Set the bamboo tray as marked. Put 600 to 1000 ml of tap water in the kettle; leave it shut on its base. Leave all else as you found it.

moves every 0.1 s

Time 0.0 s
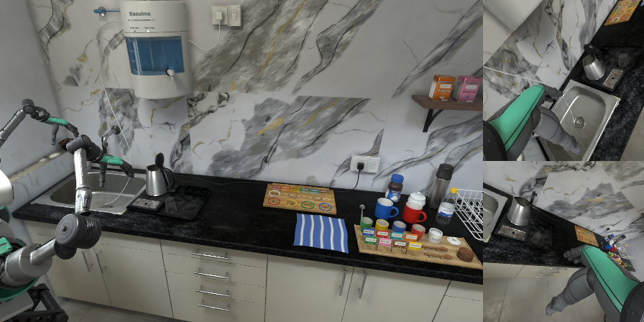C527 R371652506500600500564500577096t515488623i521606624m504606625r487607622l472604602e380646417 L274642592501600500436500423096t515512623i521394624m504394625r487393622l472396602e205650545

hold
B501499501
B503495502
B505490504
B508485506
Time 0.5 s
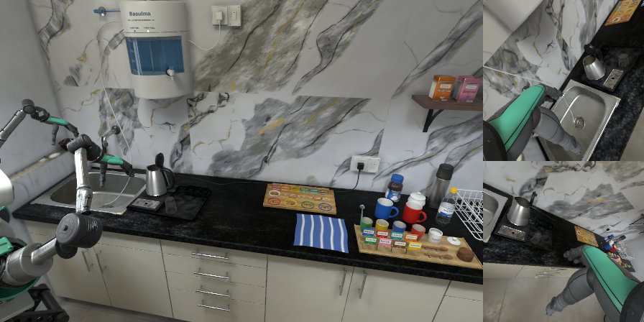C527 R372651507501600500564499577096t515488623i521606624m504606625r487607622l472604602e382646417 L275642592501600500437500423096t515512623i521394624m504394625r487393622l472396602e206650544

B512480508
B515474510
B518469512
L502500500 B520465514
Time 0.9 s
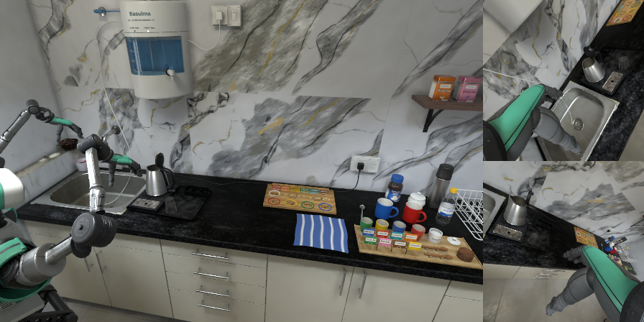C527 R381651508501600500562499579096t515488623i521606624m504606625r487607622l472604602e393646418 L282642590501600500439500421096t515512623i521394624m504394625r487393622l472396602e214650540

B523461515
B525457517
B528453519
B530449520
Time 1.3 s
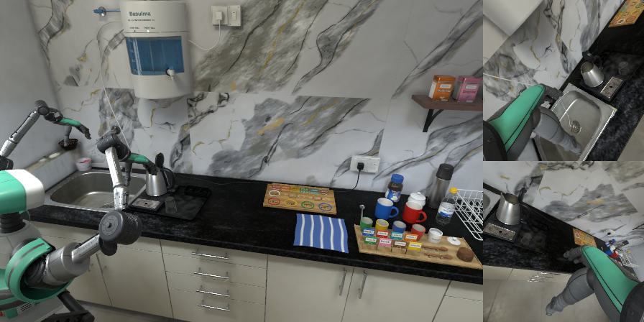C527 R397651510501600500558499581096t515488623i521606624m504606625r487607622l472604602e413646421 L294642588501600500442500418096t515512623i521394624m504394625r487393622l472396602e229650535

B533445521
B534442523
B536440524
B537438525
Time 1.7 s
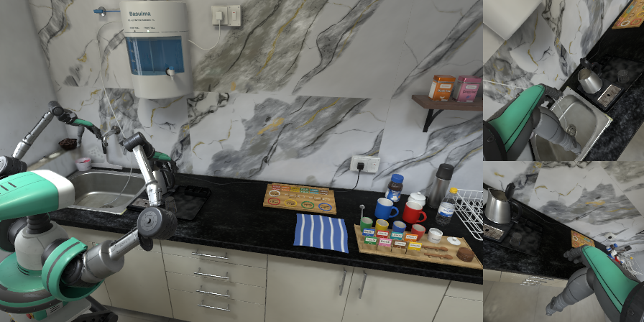C527 R419652514500600500553500585096t515488623i521606624m504606625r487607622l472604602e440646426 L311642585501600500448500415096t515512623i521394624m504394625r487393622l472396602e249650528

B539435526
B540433527
R501500500 B541432527
B541432527
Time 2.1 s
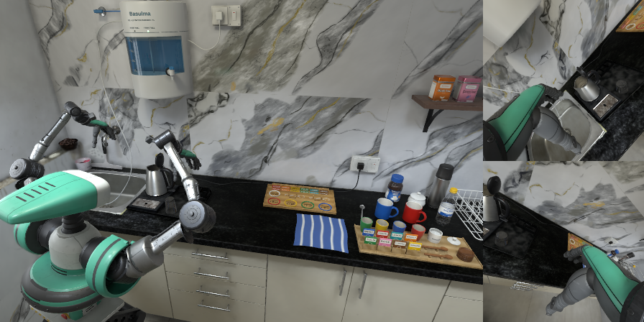C527 R443652520500600500546499589096t515488623i521606624m504606625r487607622l472604602e471646434 L331642583501600500454500411096t515512623i521394624m504394625r487393622l472396602e273650522

B542431527
B542430528
B542430528
B541431528
